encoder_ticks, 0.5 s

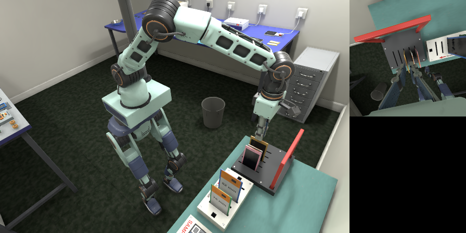R joints 2 42 32 83 -24 62 -148, 567 184 163, 0 0 -100, 5 -100 0, 14. Torso joints 407. Base. Camera 733 -361 746, -57 47 -67, 71 70 -10
2070,2531,2417,2992,1770,2748,369,14,407,0,0,2048

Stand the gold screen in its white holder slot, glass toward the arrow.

2066,2536,2415,2993,1767,2742,376,14,407,0,0,2048
